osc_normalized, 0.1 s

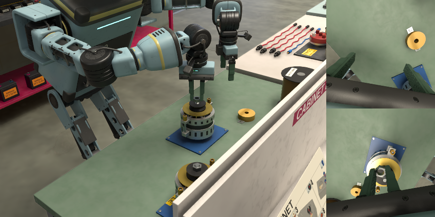R 568 -27 190, 0 0 -100, -86 -52 0, 21. L 501 271 153, 0 1 -100, 73 -68 -1, 110. Base. Camera 1195 -890 784, -58 64 -51, 76 65 -5

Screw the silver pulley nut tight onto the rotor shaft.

[-0.039, 0.060, -0.019, -0.002, -0.002, 0.069, 1.00, 0.000, 0.000, 0.000, 0.000, 0.000, 0.000, -1.00, 0.000, 0.000, 0.000]
